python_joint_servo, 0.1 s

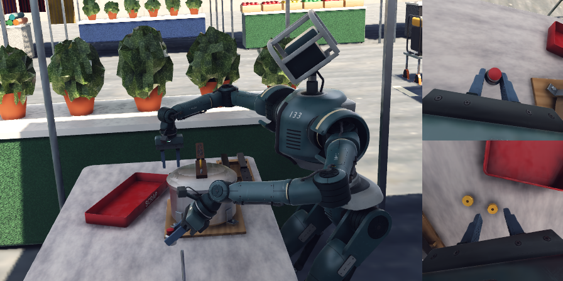R joints 90 77 -95 95 -90 84 -59, 428 -451 55, 0 1 -100, 98 -22 -1, 47. L joints 80 57 -91 102 -123 39 36, 597 220 80, 68 -30 -67, -40 -92 0, 31. Torso joints 260. Base. Camera 887 1583 793, -28 -91 -30, -95 31 -5
right.servo_j([1.565, 1.345, -1.663, 1.661, -1.569, 1.473, -1.037])
right.gripper.move(0.047)
left.servo_j([1.401, 0.998, -1.592, 1.777, -2.145, 0.677, 0.623])
left.gripper.move(0.031)
torso.move(0.260)
base.move(0.000, 0.000, 0.000)

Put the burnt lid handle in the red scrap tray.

right.servo_j([1.658, 1.361, -1.607, 1.657, -1.478, 1.589, -1.051])
right.gripper.move(0.054)
left.servo_j([1.395, 0.998, -1.593, 1.776, -2.155, 0.671, 0.628])
left.gripper.move(0.000)
torso.move(0.264)
